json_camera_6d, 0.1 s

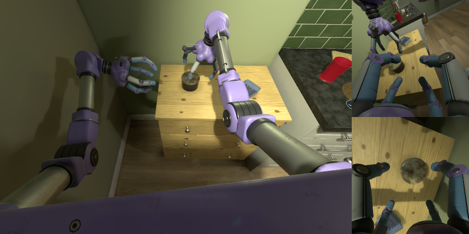R 124 -274 872, -16 38 91, 56 -73 40, 149, tips 0 -85 179, 84 0 179, 0 84 179, -85 0 179. L -119 -186 748, 92 16 36, 21 59 -78, 76, tips 0 48 179, 48 0 179, 0 -48 179, -48 0 179. Camera 737, 0 -56 -83
{"right": {"position": [0.124, -0.274, 0.872], "rotation": [-0.817, -0.568, 0.099, 0.555, -0.728, 0.401], "gripper": 0.149, "thumb": [0.000, -0.085, 0.179], "index": [0.084, 0.000, 0.179], "middle": [0.000, 0.084, 0.179], "ring": [-0.085, 0.000, 0.179]}, "left": {"position": [-0.119, -0.186, 0.748], "rotation": [0.338, -0.791, -0.510, 0.208, 0.591, -0.779], "gripper": 0.076, "thumb": [0.000, 0.048, 0.179], "index": [0.048, 0.000, 0.179], "middle": [0.000, -0.048, 0.179], "ring": [-0.048, 0.000, 0.179]}}

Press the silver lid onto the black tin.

{"done": true}
